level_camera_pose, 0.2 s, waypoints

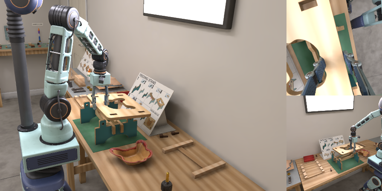R -213 572 1354, -1 100 -1, -88 -1 -48, 53. Base. Camera 768, 1 35 94, 100 -4 0
R447643588499600499412499452053 B500500500

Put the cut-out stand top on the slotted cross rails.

R437646595500600500412500452042
